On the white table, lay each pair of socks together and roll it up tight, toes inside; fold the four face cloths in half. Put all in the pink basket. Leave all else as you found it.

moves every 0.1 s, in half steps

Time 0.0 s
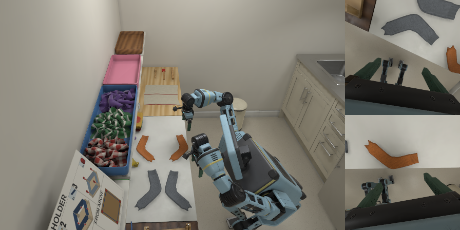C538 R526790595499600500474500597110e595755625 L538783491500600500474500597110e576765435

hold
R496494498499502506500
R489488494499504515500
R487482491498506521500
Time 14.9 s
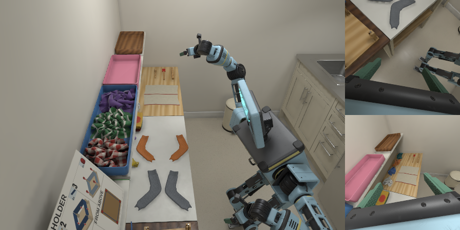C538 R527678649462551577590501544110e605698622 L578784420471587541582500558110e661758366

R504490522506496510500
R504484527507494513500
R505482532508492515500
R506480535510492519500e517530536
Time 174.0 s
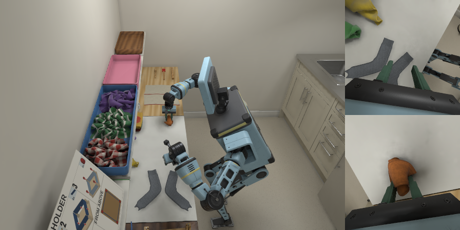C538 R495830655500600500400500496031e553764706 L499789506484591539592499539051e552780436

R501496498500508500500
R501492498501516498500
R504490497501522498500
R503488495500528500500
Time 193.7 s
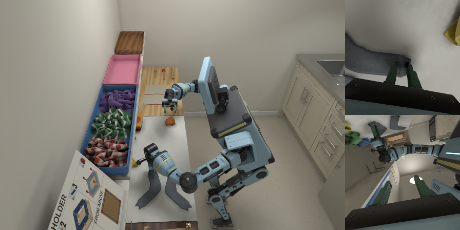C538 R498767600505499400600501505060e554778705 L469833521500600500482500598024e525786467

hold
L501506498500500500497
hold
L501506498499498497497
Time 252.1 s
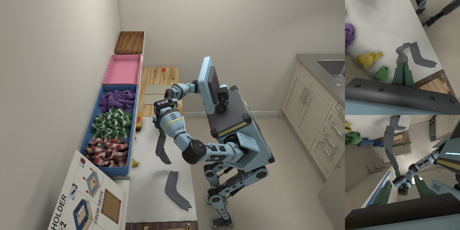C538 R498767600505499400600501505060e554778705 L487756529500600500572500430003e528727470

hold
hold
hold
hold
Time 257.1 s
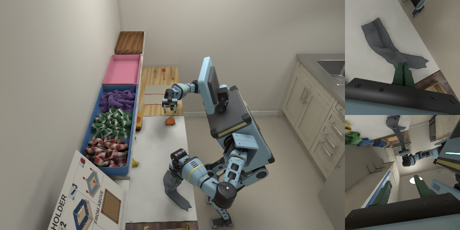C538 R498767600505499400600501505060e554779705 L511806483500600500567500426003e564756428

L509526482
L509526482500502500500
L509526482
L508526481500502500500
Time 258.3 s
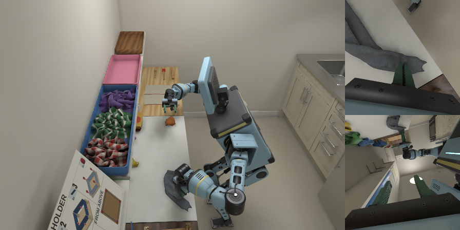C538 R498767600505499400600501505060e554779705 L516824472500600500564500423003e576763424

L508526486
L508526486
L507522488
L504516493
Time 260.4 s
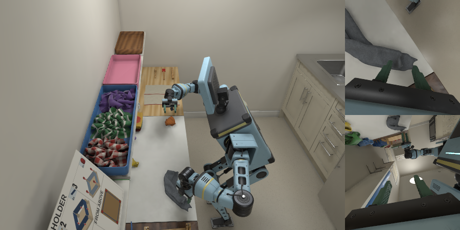C538 R498767600505499400600501505060e554779705 L521822465500600500567500426053e585763422

L502492496500498500500
hold
L502500501500500500503
hold
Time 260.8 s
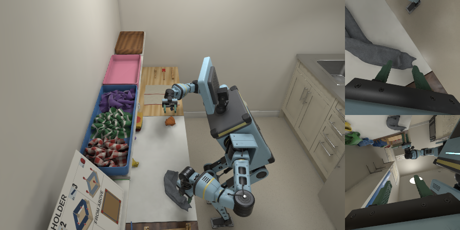C538 R498767600505499400600501505060e554779705 L521821465500600500568500426056e586763422

L500500500
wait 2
L499504497
L496510495
L494518494502498501500
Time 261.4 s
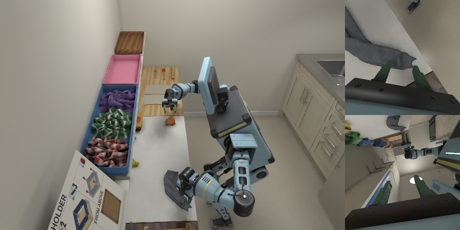C538 R498767600505499400600501505060e554779705 L521822464500600500568500426056e586763422

L492520494
L491522491503500504500
L490520493
L494516494
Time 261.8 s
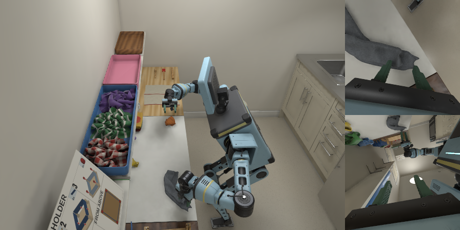C538 R498767600505500400600501505060e554779705 L519826463498600502568503427056e586764422

L496510495
L497506496
hold
hold
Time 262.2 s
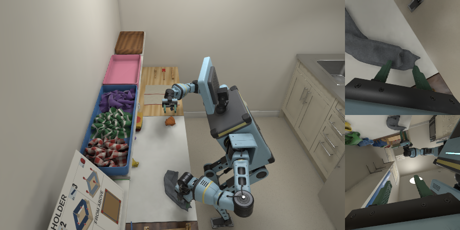C538 R498767600505500400600501505060e554779705 L518828462498600502568503427056e586764422

L499500502502500501500
hold
hold
hold
L502504501
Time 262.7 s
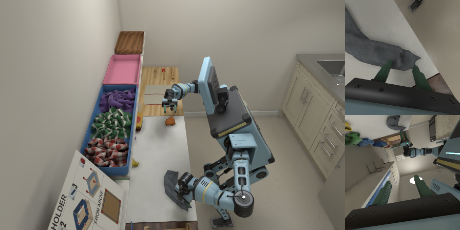C538 R498767600505499400600501505060e554779705 L518828462498600503568504427056e586764422

L502510501
L501512498
L501512498
L500510500
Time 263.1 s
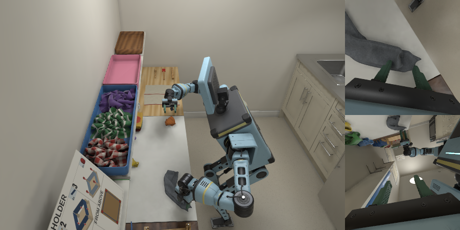C538 R498767600505499400600501505060e554779705 L519830462498600503568504427056e586764422

L500510500
L500512500
L500512500
L500512500
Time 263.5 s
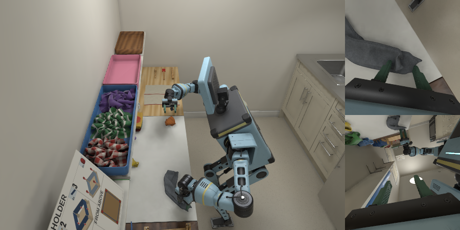C538 R498767600505499400600501505060e554779705 L519833462498600503568504427056e585765422

L500512500
L500500500
hold
hold
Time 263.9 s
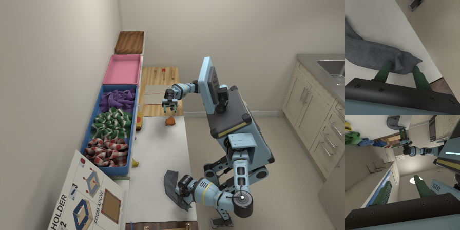C538 R498767600505499400600501505060e554779705 L519833462498600503568504427056e585765422

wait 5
L500504500
hold
L500502500500500500497
hold
L500504500500500500497
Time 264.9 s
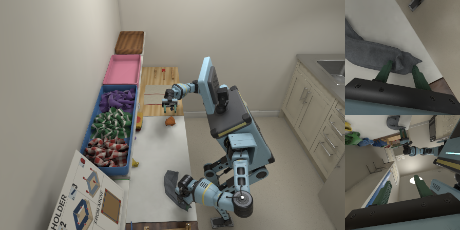C538 R498767600505499400600501505060e554779705 L519833462498600503568504427053e585765422

hold
L500504500500500500497
hold
L500504500500500500497
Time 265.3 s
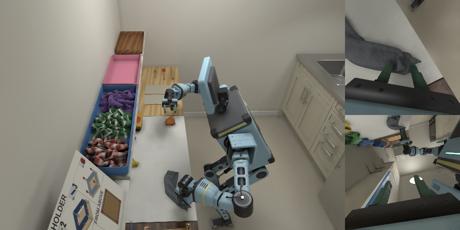C538 R498767600505499400600501505060e554779705 L518833462497600503568504427048e585765422

hold
L500504500500500500497
hold
L500504500498500499497
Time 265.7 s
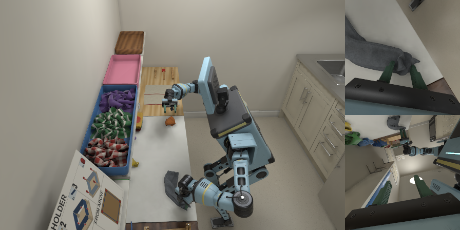C538 R498767600505499400600501505060e554779705 L518833462497600503568504427042e585765422

hold
L500504500501500498497
hold
L501504498500500500497
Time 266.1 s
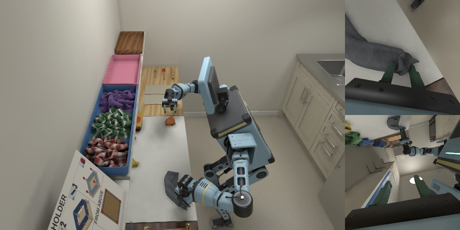C538 R498767600505499400600501505060e554779705 L518833462497600503568504427037e585765422

hold
L503504499498500499497
hold
L500506500501500498497
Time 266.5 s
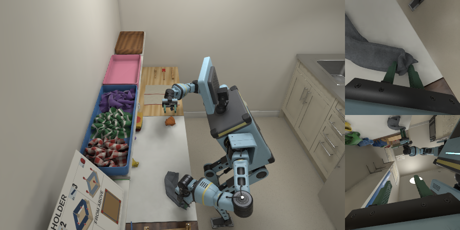C538 R498767600505499400600501505060e554779705 L518833462497600502568504427031e585765422

hold
L501504498
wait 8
L500506500
hold
hold
L501504498
hold
hold
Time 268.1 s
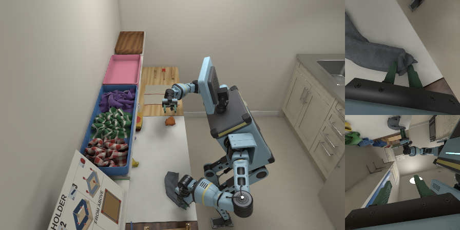C538 R498767600505499400600501505060e554779705 L518833462497600503568504427028e585765422

hold
hold
L501506498
hold
hold
hold
hold
hold
hold
hold
L501504498
hold
hold
L500506500
hold
hold
L501504498
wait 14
L500506500498500499497
hold
hold
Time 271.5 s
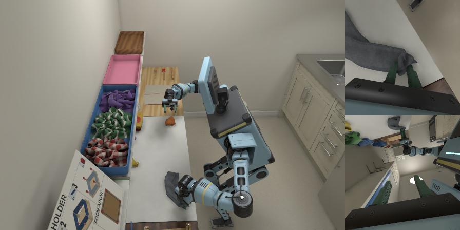C538 R498767600505499400600501505060e554779705 L518833462497600503568504427026e585765422

L503504499500500500497
hold
L501506498498500499497
hold
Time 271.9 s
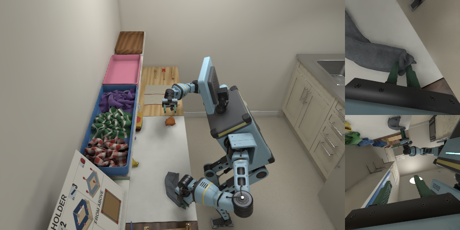C538 R498767600505499400600501505060e554779705 L518833462497600502568504427020e585765422

hold
L501504498501500498497
hold
L501506498500500500497
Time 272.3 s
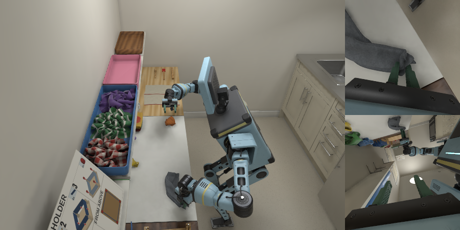C538 R498767600505499400600501505060e554779705 L518833462497600503568504427018e585765422

hold
L503504499498500499497
hold
L501506498501500498497
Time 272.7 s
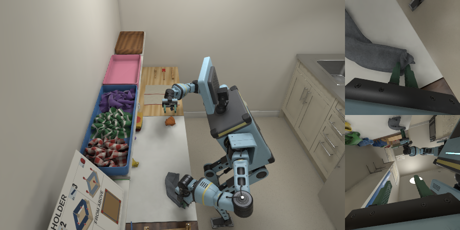C538 R498767600505499400600501505060e554779705 L518833462497600502568504427013e585765422

hold
L503504499498500499497
L501506498498500499500
L500506500
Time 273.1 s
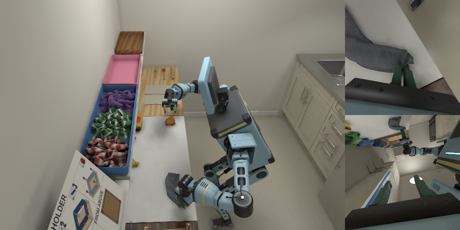C538 R498767600505499400600501505060e554779705 L518833462497600502568504427007e585765422

hold
L500504500500500500497
hold
L501506498
hold
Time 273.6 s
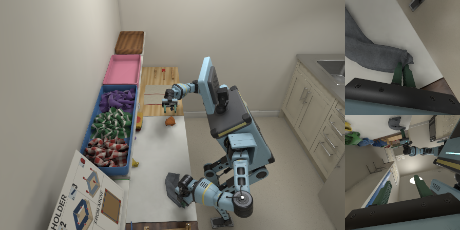C538 R498767600505499400600501505060e554779705 L518833462497600503568504427005e585765422

hold
R499500497 L500492500499500497507
R500498496 L499474502497500496500
R499496493e496510495 L497456505496500495500
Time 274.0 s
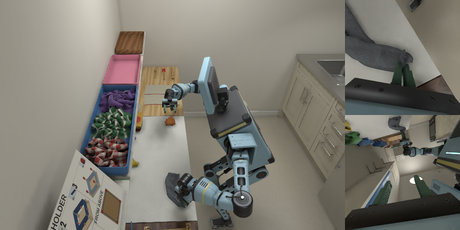C538 R498767600505500400600501505060e554779705 L518829462499600502568502427006e585765422

R500496491e494514494 L494444511
R500496491e494512494 L492442514497500496500
R500494491e494510494 L491442516
R500494491e494510494 L488444518498500499500
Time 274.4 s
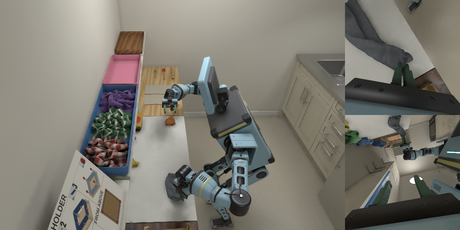C538 R498766598505499400600501505060e553781703 L517817466500600500568500427006e581763423

R500496491500500500497e494510494 L486446522
R500496491e494510494 L484446525500498500500
R500496491e494510494 L483446527
R502496492e496508495 L484448525
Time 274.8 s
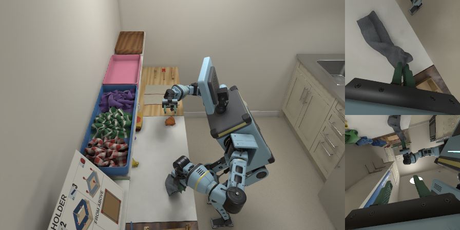C538 R498765596505499400600501505057e551784702 L513805471500600500569500428006e575760424

R502494492e496508495 L484448525499498497500
R500494491e491512491 L483446527
R499496493e493512492 L483448527500498500500
R499496493e496510495 L485448528500496500500
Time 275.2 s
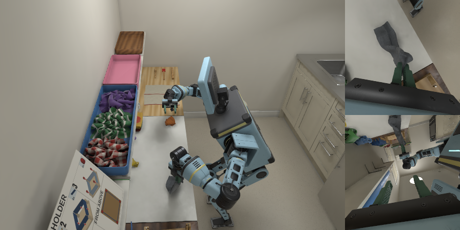C538 R498764594505499400600501505057e550786701 L510793477501600500570499429006e567756427

R500496491e492508494 L487448529500494500500
R500496491e493510492 L487450532500492500500
R500494491e493510492 L488450535500488500500
R500496491e493510492 L488450535500488500500
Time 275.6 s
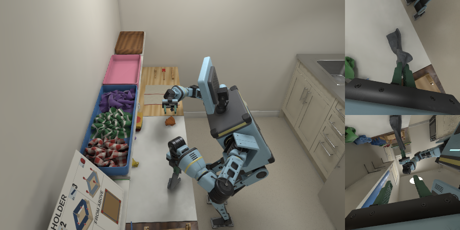C538 R498763592505499400600501505057e548788699 L507782484501600500575499434006e559751431

R500496491501500498497e494510494 L488452535500488500500
R500496491 L489450537500488500500
R500496491 L489450537500488500500
R500496491 L489452537500488500500
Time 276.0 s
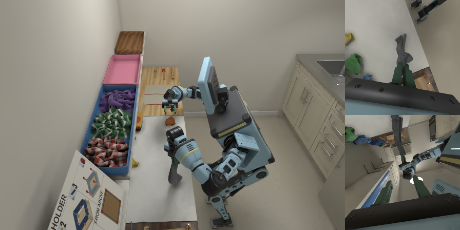C538 R498762590505500400600500505054e547789698 L505771492501600500581500441006e551745436

R500494491 L491456538500488500500
R499494493 L492460541500486500500e474464531
R501496494 L492468545500484500500
R502496492 L493476551500478500500
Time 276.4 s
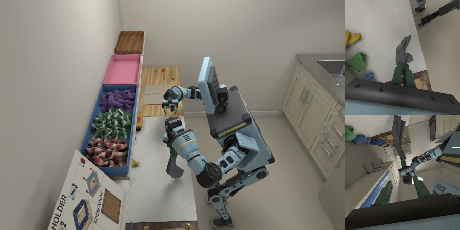C538 R499761588505500400600500505054e545789697 L503763502501600500587499451006e545739443

R500494491 L497482557500474500500
R500496491 L497486560500474500500
R500496491 L497488560500476500500
R500496491 L497490560500476500500
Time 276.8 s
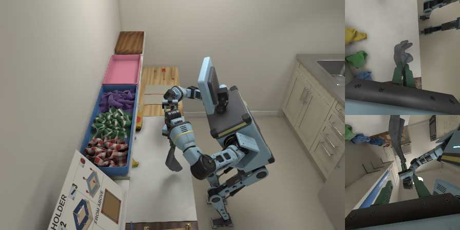C538 R499760586505500400600500505054e544789696 L502760515501600500595499468006e538734451

R500494491500500500497 L497492560500474500500e477474542
R500494491 L496492562500474500500e479472543
R499494493 L498492563500476500500e481474544
R499496493 L498496563500480500500
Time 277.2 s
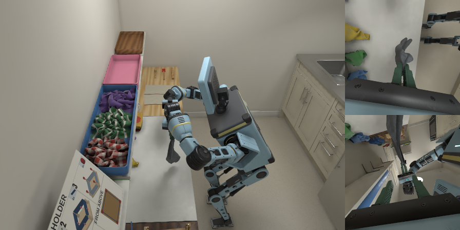C538 R499758585505500400600500505051e542788695 L502758528501600500599499486006e533728461

R500498491 L496498562500486500500
R500496491 L496498562502488501500
R500494491 L498500563502490501500
R500494491 L498500563500490500500
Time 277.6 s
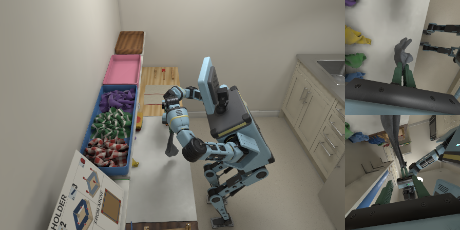C538 R499757583505500400600500505051e541788694 L501758542501600500600499495006e529726471

R502494492 L498502563500490500500e486484551
R501496494 L496502562500490500500
R499496493 L498500558502490501500
R499498493 L498502546502492501500
